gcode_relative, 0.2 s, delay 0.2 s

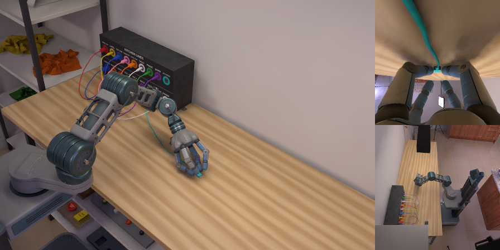R 511 -370 29, -19 -77 -61, 58 -59 56, 34, tips 0 -26 157, 26 0 157, 0 27 158, -27 0 158. Base. Camera -324 -940 1026, 63 48 -62, 64 -77 5

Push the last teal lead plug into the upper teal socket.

G91 G1 X0.0 Y0.0 Z0.0 A0.0 B0.0 C0.0 S3.1
M100 (thumb) 0.0 -4.1 -0.3
M100 (index) 5.7 0.0 -0.7
M100 (middle) 0.0 0.2 -1.2
M100 (ring) -0.2 0.0 -1.2
